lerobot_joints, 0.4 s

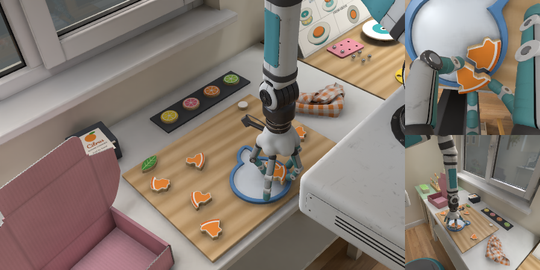R joints 10 56 122 2 2 128, 422 -63 57, 0 0 -100, -76 -65 0, 51, tips 0 -33 146, 100 -33 140, 20 28 146, -20 27 146, -89 -29 145. Torso joints 860. Base. Camera -91 586 926, 58 -47 -66, -69 -72 -10
{"j1.pos": 10.0, "j2.pos": 56.1, "j3.pos": 122.1, "j4.pos": 2.1, "j5.pos": 1.8, "j6.pos": 127.6, "grip.pos": 32, "thumb_x.pos": 0.0, "thumb_y.pos": -32.8, "thumb_z.pos": 146.5, "index_x.pos": 99.8, "index_y.pos": -32.5, "index_z.pos": 140.1, "middle_x.pos": 19.6, "middle_y.pos": 27.7, "middle_z.pos": 146.4, "ring_x.pos": -20.3, "ring_y.pos": 27.3, "ring_z.pos": 146.1, "little_x.pos": -89.5, "little_y.pos": -28.9, "little_z.pos": 145.4, "t1.pos": 859.9, "forward.pos": 0.0, "left.pos": 0.0, "turn_left.pos": 0.0}

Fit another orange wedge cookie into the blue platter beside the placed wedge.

{"j1.pos": 9.8, "j2.pos": 58.5, "j3.pos": 120.5, "j4.pos": 1.9, "j5.pos": 1.0, "j6.pos": 128.5, "grip.pos": 23, "thumb_x.pos": 0.0, "thumb_y.pos": -28.2, "thumb_z.pos": 145.5, "index_x.pos": 102.2, "index_y.pos": -33.5, "index_z.pos": 138.1, "middle_x.pos": 18.6, "middle_y.pos": 23.7, "middle_z.pos": 145.4, "ring_x.pos": -19.3, "ring_y.pos": 23.8, "ring_z.pos": 145.0, "little_x.pos": -94.2, "little_y.pos": -30.4, "little_z.pos": 142.6, "t1.pos": 860.0, "forward.pos": 0.0, "left.pos": -0.2, "turn_left.pos": 0.0}
